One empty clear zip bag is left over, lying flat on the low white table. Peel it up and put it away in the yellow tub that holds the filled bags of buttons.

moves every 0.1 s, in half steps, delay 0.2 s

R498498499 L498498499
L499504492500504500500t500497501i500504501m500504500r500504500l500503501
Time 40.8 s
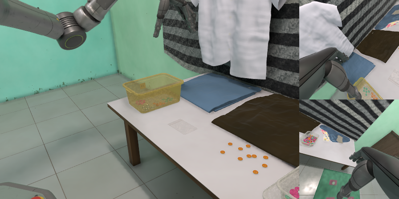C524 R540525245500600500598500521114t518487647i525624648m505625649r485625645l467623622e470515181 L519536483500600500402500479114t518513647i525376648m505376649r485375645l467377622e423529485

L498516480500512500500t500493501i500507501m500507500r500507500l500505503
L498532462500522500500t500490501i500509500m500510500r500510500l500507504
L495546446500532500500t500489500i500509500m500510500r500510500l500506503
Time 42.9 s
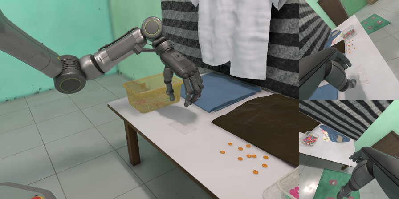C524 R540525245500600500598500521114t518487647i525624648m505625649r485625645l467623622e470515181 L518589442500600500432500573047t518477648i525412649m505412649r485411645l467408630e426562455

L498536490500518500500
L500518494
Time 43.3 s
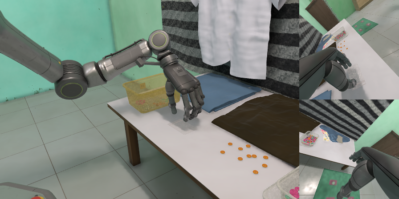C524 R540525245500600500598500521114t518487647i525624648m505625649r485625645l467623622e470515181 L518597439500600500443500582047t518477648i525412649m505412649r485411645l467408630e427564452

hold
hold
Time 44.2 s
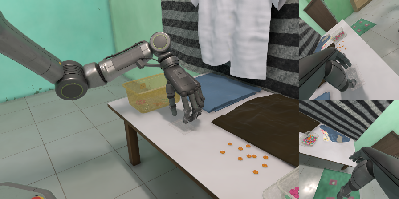C524 R540525245500600500598500521114t518487647i525624648m505625649r485625645l467623622e470515181 L518598439500600500444500583047t518477648i525412649m505412649r485411645l467408630e427564451

L502516501498500499500
L503530503
L502534501
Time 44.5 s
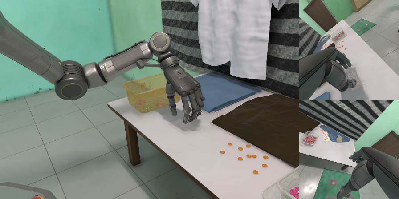C524 R540525245500600500598500521114t518487647i525624648m505625649r485625645l467623622e470515181 L518599439500600500444500583047t518477648i525412649m505412649r485411645l467408630e427564451

L502530501
L500522500
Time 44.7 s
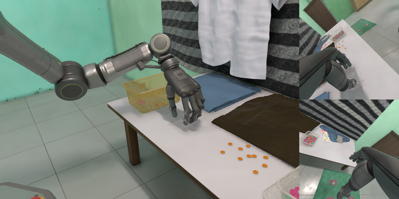C524 R540525245500600500598500521114t518487647i525624648m505625649r485625645l467623622e470515181 L518601439500600500444500583047t518477648i525412649m505412649r485411645l467408630e427565450

hold
L500504500
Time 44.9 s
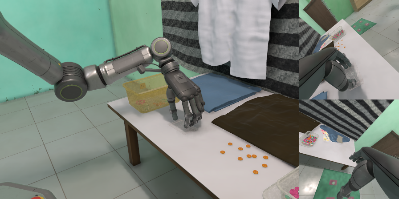C524 R540525245500600500598500521114t518487647i525624648m505625649r485625645l467623622e470515181 L518603439500600500444500583047t518477648i525412649m505412649r485411645l467408630e427565450

hold
L498500499
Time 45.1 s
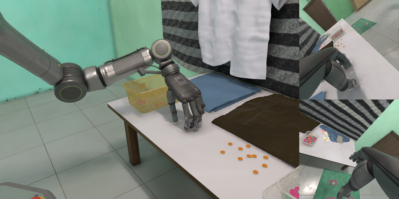C524 R540525245500600500598500521114t518487647i525624648m505625649r485625645l467623622e470515181 L519605439500600500444500583047t518477648i525412649m505412649r485411645l467408630e427566450

L498502499
L498504499
L499504502
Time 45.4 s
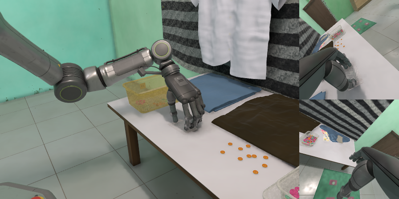C524 R540525245500600500598500521114t518487647i525624648m505625649r485625645l467623622e470515181 L519605439500600500444500583047t518477648i525412649m505412649r485411645l467408630e427566449

hold
R499498502
hold
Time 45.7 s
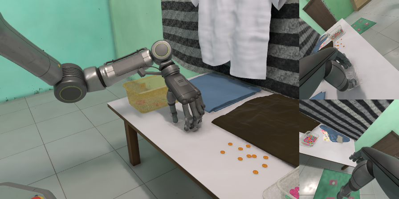C524 R540525245500600500598500521114t518487647i525624648m505625649r485625645l467623622e470515181 L519605439500600500444500583047t518477648i525412649m505412649r485411645l467408630e427566449

hold
hold
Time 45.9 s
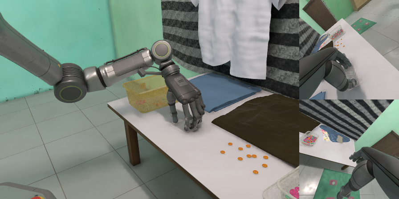C524 R540525245500600500598500521114t518487647i525624648m505625649r485625645l467623622e470515181 L519605439500600500444500583047t518477648i525412649m505412649r485411645l467408630e427566449

Lt499497500i500502500m500502500r500502500l500502500
L499502502t500494500i500505500m500505500r500505500l500505500
Lr500505500
Lt500494500i500505500m500505500r500505500l500505500
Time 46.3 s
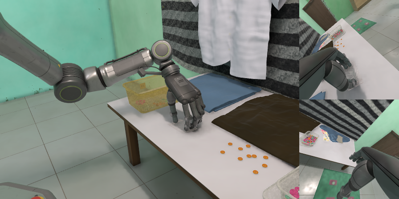C524 R540525245500600500598500521114t518487647i525624648m505625649r485625645l467623622e470515181 L519605439500600500444500583047t518476648i525412649m505412649r485412645l468409630e427566449

L498502499t500494500i500505500m500505500r500505500l500505500
Li500505500m500505500r500505500l500505500
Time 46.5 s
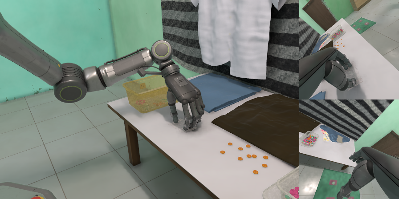C524 R540525245500600500598500521114t518487647i525624648m505625649r485625645l467623622e470515181 L519605439500600500444500583039t518473648i525417649m505416649r485416645l468413630e427566449

L498500499t500493499i500505500m500505500r500505500l500505500
Lt500493499i500505500m500505500r500505500l500505500
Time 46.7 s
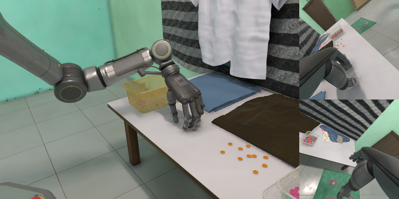C524 R540525245500600500598500521114t518487647i525624648m505625649r485625645l467623622e470515181 L519605439500600500444500583034t518471649i525420649m505420649r485419645l468416630e427566449

L500502500i500505500m500505500r500505500l500505500
Lt500496500i500505500m500505500r500505500l500505500
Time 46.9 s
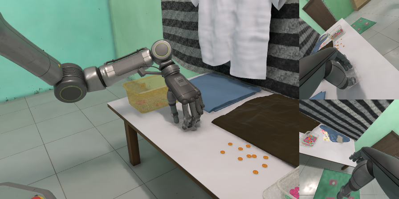C524 R540525245500600500598500521114t518487647i525624648m505625649r485625645l467623622e470515181 L519605439500600500444500583030t518469648i525422649m505422649r485422645l468419630e427566449

Lt500497500i500505500m500505500r500505500l500505500
Lt500496500i500505500m500505500r500505500l500505500
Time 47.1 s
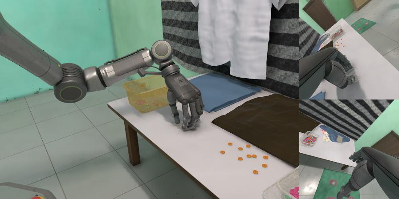C524 R540525245500600500598500521114t518487647i525624648m505625649r485625645l467623622e470515181 L519605439500600500444500583021t518464648i525426649m505426649r485426645l468423630e427566449

Lt500496500i500505500m500505500r500505500l500505500
Lt499495500i500505500m500505500r500505500l500505500
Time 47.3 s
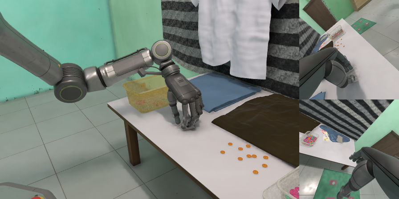C524 R540525245500600500598500521114t518487647i525624648m505625649r485625645l467623622e470515181 L519605439500600500444500583017t518463648i525428649m505428649r485428645l468425630e427566449

L497502500t499495500i500505500m500505500r500505500l500505500
Lt500495500i500506500m500505500r500505500l500505500
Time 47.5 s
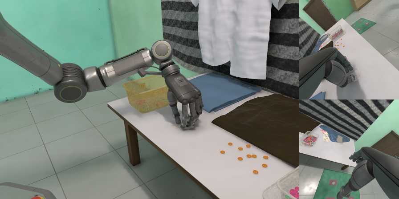C524 R540525245500600500598500521114t518487647i525624648m505625649r485625645l467623622e470515181 L519605439500600500444500583011t518461648i525432649m505432649r485432645l468429630e427566449

Lt500494500i500506500m500505500r500505500l500505500
Lt500494500i500506499m500505500r500505500l500505500
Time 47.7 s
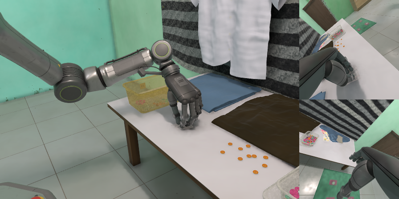C524 R540525245500600500598500521114t518487647i525624648m505625649r485625645l467623622e470515181 L519605439500600500444500583005t518459648i525436649m505435649r485435645l468433630e427566449

Lt500493500i500505499m500505500r500505500l500505500
L500502500t500492499m500504500
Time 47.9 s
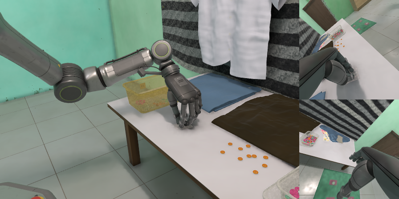C524 R540525245500600500598500521114t518487647i525624648m505625649r485625645l467623622e470515181 L519605439500600500444500583001t518457649i525438650m505438649r485438645l468435630e427566449

L500502500t500490499
Lt500490497i500504499m500502499
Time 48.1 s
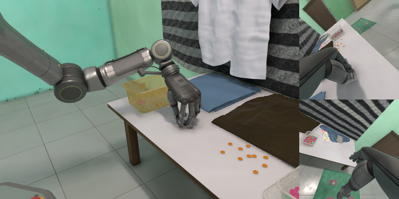C524 R540525245500600500598500521114t518487647i525624648m505625649r485625645l467623622e470515181 L519605439500600500444500583000t518456649i525440650m505440650r485441645l467438630e427566449

Lt501483495i499508497m500504498
Lt502477492i499511496m500505497
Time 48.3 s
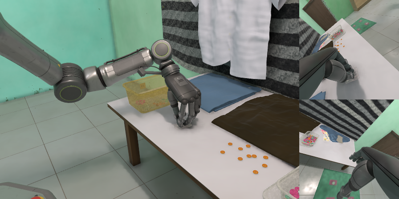C524 R540525245500600500598500521114t518487647i525624648m505625649r485625645l467623622e470515181 L519605439500600500444500583000t518455650i525440650m505442650r485443645l468440630e427566449

L498500499i498512495m500505497
Lt502477492
hold
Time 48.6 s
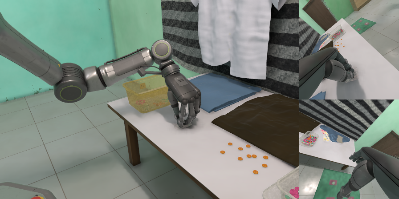C524 R540525245500600500598500521114t518487647i525624648m505625649r485625645l467623622e470515181 L519605439500600500444500583000t518454650i526440650m504444649r485443645l468440630e427566449

hold
L499500502
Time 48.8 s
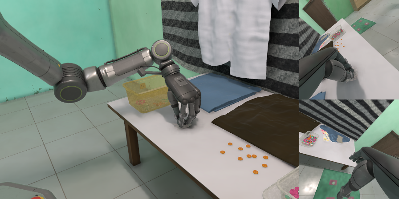C524 R540525245500600500598500521114t518487647i525624648m505625649r485625645l467623622e470515181 L519605439500600500444500583000t517454650i525439650m504444649r485443645l468440630e427566449

hold
L499498502
L499490502
L499476502500498500500
L498444506500496500500
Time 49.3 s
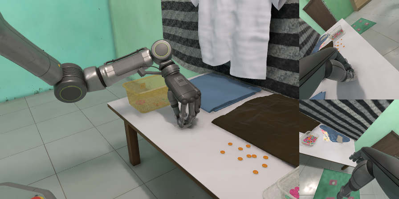C524 R540525245500600500598500521114t518487647i525624648m505625649r485625645l467623622e470515181 L519605439500600500444500583000t517454650i525439650m504444649r485443645l468440630e427566449

L494418513500492500500
L488400524500492500500
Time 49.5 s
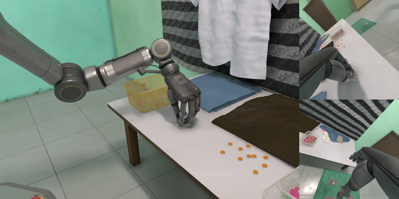C524 R540525245500600500598500521114t518487647i525624648m505625649r485625645l467623622e470515181 L518603439500600500444500583000t517454650i525439650m504444649r485443645l468440630e427566450

L482398537500492500500
L476406547499492502500
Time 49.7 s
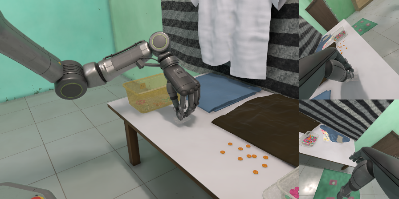C524 R540525245500600500598500521114t518487647i525624648m505625649r485625645l467623622e470515181 L518594441500600500441500581000t517454650i525439650m504444649r485443645l468440630e426563454

L472420555499492502500
L471436556499492502500
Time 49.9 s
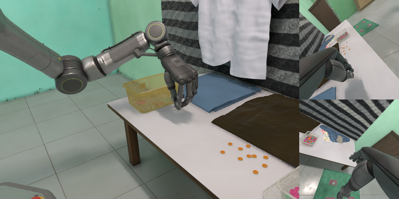C524 R540525245500600500598500521114t518487647i525624648m505625649r485625645l467623622e470515181 L516586444500600500440500580000t517454650i525439650m504444649r485443645l468440630e425559459

L476452550
L483470535500496500500
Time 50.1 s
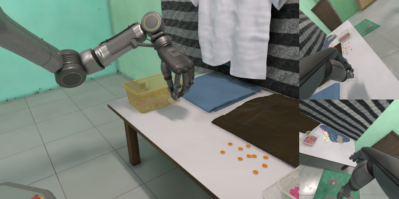C524 R540525245500600500598500521114t518487647i525624648m505625649r485625645l467623622e470515181 L514580449500600500438500578000t517454650i525439650m504444649r485443645l468440630e423555465

hold
hold
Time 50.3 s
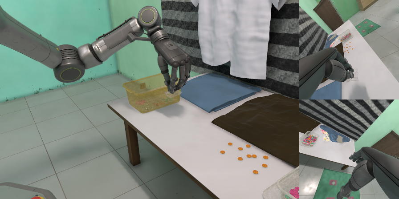C524 R540525245500600500598500521114t518487647i525624648m505625649r485625645l467623622e470515181 L512578452500600500437500578000t517454650i525439650m504444649r485443645l468440630e422554467

hold
hold
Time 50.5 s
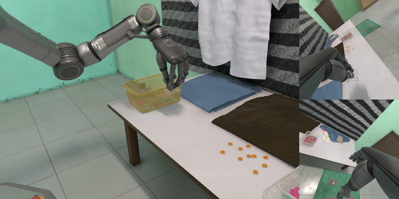C524 R540525245500600500598500521114t518487647i525624648m505625649r485625645l467623622e470515181 L512577453500600500436500577000t517454650i525439650m504444649r485443645l468440630e421552469

L488488524500498500500
L476476550500494500500
L460466581500492500500
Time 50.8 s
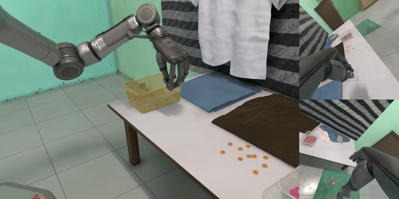C524 R540525245500600500598500521114t518487647i525624648m505625649r485625645l467623622e470515181 L512576454500600500436500577000t517454650i525439650m504444649r485443645l468440630e421552469

L450468599500490500500
L447482610500490500500
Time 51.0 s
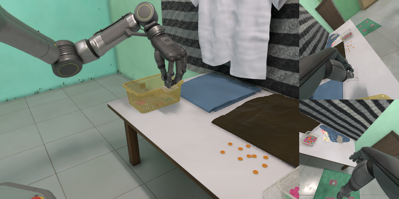C524 R540525245500600500598500521114t518487647i525624648m505625649r485625645l467623622e470515181 L510574458500600500435500576000t517454650i525439650m504444649r485443645l468440630e420551471

L446502614500488500500
L448532608500488500500
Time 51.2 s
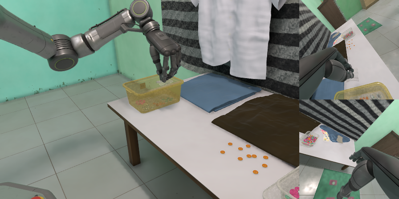C524 R540525245500600500598500521114t518487647i525624648m505625649r485625645l467623622e470515181 L505572469500600500433500574000t517454650i525439650m504444649r485443645l468440630e412544480

L453560596500488500500
L461586577500490500500
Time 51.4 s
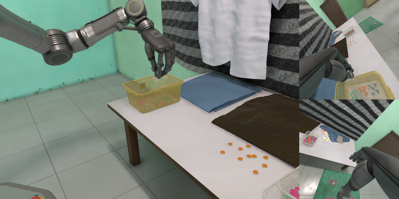C524 R540525245500600500598500521114t518487647i525624648m505625649r485625645l467623622e470515181 L500573478500600500430500571000t517454650i525439650m504444649r485443645l468440630e406540484

L471604559500490500500
L481608539501490498500
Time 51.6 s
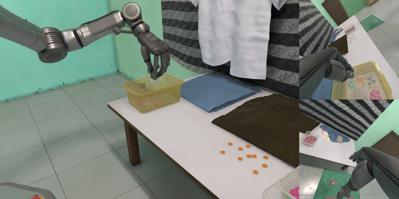C524 R540525245500600500598500521114t518487647i525624648m505625649r485625645l467623622e470515181 L497580485500600499428500569000t517454650i525439650m504444649r485443645l468440630e402541485

L488604524503490500500
L493586512503492500500
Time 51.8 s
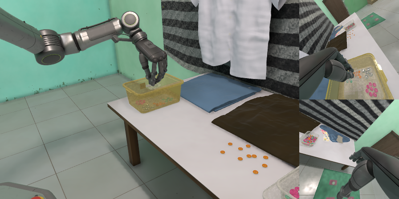C524 R540525245500600500598500521114t518487647i525624648m505625649r485625645l467623622e470515181 L495589489500600499426501567000t517454650i525439650m504444649r485443645l468440630e401543483

L496564505
L497536500
